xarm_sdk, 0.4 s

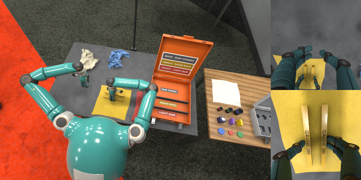R 418 8 19, 0 -1 -100, -100 2 0, 58, tips 0 -38 146, 12 38 146, -12 37 147. L 449 236 104, 0 -1 -100, 100 1 0, 20, tips 0 19 146, 12 -18 146, -12 -18 147. Base. Camera -67 -209 1124, 46 3 -89, 16 -99 5
right.set_servo_cartesian([417.6, 7.7, 18.8, 179.9, -0.5, -91.2])
right.set_gripper_position(392)
right.move_thumb(0.0, -37.9, 145.7)
right.move_index(11.5, 37.5, 146.5)
right.move_middle(-11.5, 37.2, 146.7)
left.set_servo_cartesian([448.7, 236.2, 103.6, -180.0, 0.5, 90.5])
left.set_gripper_position(134)
left.move_thumb(0.0, 19.0, 145.7)
left.move_index(11.5, -17.9, 146.3)
left.move_middle(-11.5, -18.1, 146.6)
base.move(0.0, 0.0, 0.0)

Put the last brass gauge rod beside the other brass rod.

right.set_servo_cartesian([417.6, 7.6, 18.9, 179.9, -0.5, -91.2])
right.set_gripper_position(306)
right.move_thumb(0.0, -29.1, 143.9)
right.move_index(11.5, 30.5, 145.6)
right.move_middle(-11.5, 30.3, 145.9)
left.set_servo_cartesian([448.8, 236.1, 103.8, -180.0, 0.5, 90.5])
left.set_gripper_position(133)
left.move_thumb(0.0, 19.7, 145.6)
left.move_index(11.5, -18.1, 146.4)
left.move_middle(-11.5, -17.8, 146.5)
base.move(0.0, 0.1, 0.0)
